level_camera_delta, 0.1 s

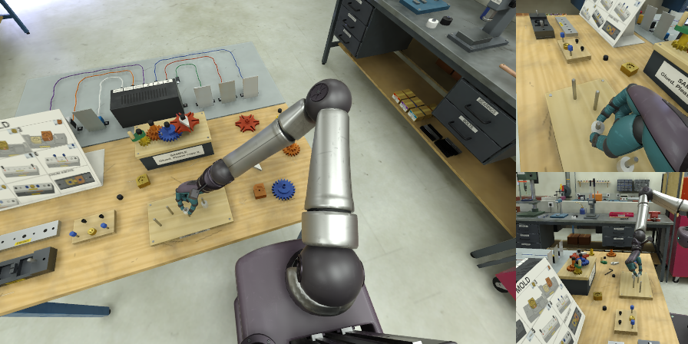R -254 763 327, -22 88 -41, -89 0 46, 9, tips 15 29 124, 16 61 125, 7 45 63, -10 43 56, -22 41 51. Base. Camera 837, 0 85 53, 100 0 0

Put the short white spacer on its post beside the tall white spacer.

R500507500500500500491t501513497i502487496m500500500r500500500l500500500 B500500500
